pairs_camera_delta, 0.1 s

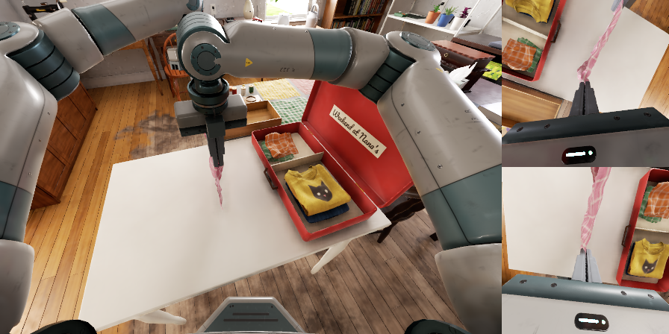R -84 -17 478, -6 60 80, 95 -21 23, 2. L -150 -186 598, 4 82 57, -65 45 -61, 1. Base. Head 0 48. Camera 585, 0 -67 -75

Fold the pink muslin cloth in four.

R: position x=+0 y=+7 z=+7 rotation rx=-0.3 ry=+0.0 rz=+0.0 grip=-2 | L: position x=-1 y=+6 z=+8 rotation rx=-1.3 ry=+2.2 rz=+0.1 grip=-1 | base forward=+0 left=+0 turn_left=+0.0
